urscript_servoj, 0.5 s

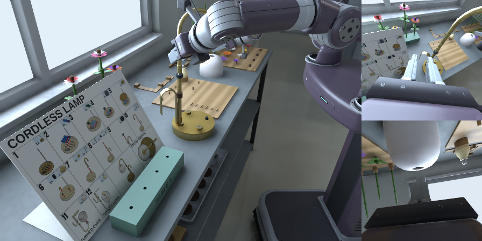R joints 42 6 59 93 -25 -39 11, 468 -475 933, 79 -35 -50, 41 91 1, 0. L joints 18 29 42 19 -126 -78 -82, 642 189 1146, 42 -70 -58, -85 -53 2, 24. Torso joints 669. Base. Camera 637 920 1421, 0 -84 -55, -100 0 0
servoj([0.7336, 0.1074, 1.0348, 1.6158, -0.4325, -0.6882, 0.1910]) # right
rq_move(255) # right
servoj([0.3098, 0.5125, 0.7383, 0.3388, -2.2025, -1.3697, -1.4252]) # left
rq_move(190) # left
set_torso([0.669])
set_base([0.000, 0.000, 0.0000])

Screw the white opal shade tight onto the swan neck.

servoj([0.7277, 0.1528, 1.0396, 1.5726, -0.4100, -0.6937, 0.1729]) # right
servoj([0.3092, 0.5150, 0.7362, 0.3379, -2.2031, -1.3698, -1.4242]) # left
set_base([0.000, 0.000, 0.0001])
